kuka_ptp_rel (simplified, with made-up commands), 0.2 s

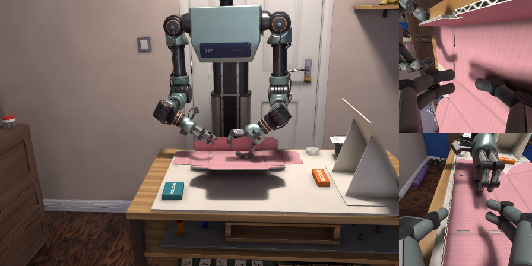R joints -3 -2 98 58 -94 -8, 390 -22 80, -2 87 -50, 98 12 17, 60, tips 0 -37 141, 12 41 142, -12 40 142. L joints -3 2 97 53 -83 -84, 433 65 45, 16 -77 -62, -6 61 -79, 29, tips 0 23 129, 12 -23 131, -12 -23 131. Torso joints 772. Base. Camera 1827 218 592, -93 -19 -32, -19 98 -3

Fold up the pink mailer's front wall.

R: PTP_REL {A1 -0.97, A2 4.84, A3 3.77, A4 6.71, A5 0.16, A6 13.12}
R: GRIP(60.2)
L: PTP_REL {A1 0.06, A2 -0.04, A3 -0.08, A4 -0.05, A5 0.00, A6 0.00}
L: GRIP(47.6)
